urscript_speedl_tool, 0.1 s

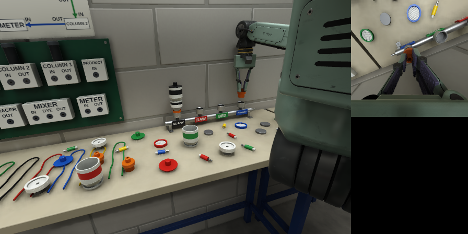R 307 163 769, -1 100 -1, -99 -1 17, 13. Base. Camera 316, -2 35 93, 100 7 0

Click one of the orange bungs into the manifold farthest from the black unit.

speedl(in_tool([-0.006, -0.001, 0.007, 0.00, 0.00, 0.00]), a=5)
rq_move(241)
set_base([0.000, 0.000, 0.00])
